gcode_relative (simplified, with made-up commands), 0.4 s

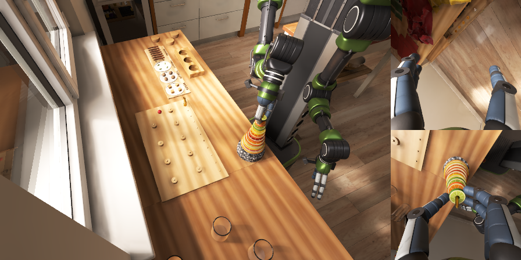R 488 224 1065, -2 7 -100, -93 -38 0, 24, tips 0 -20 146, 12 22 147, -12 22 147. L 289 478 717, 31 34 -89, -76 -47 -45, 126, tips 0 75 145, 12 -74 147, -12 -74 147. Base. Camera 956 523 1640, -33 -52 -79, -84 54 0

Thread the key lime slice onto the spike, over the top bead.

T1 G91 G1 X7.9 Y-11.5 Z11.2 A0.0 B0.0 C0.0 S28.3
T1 M100 (thumb) 0.0 -6.9 1.1
T1 M100 (index) 0.0 5.4 0.7
T1 M100 (middle) 0.0 5.3 0.7
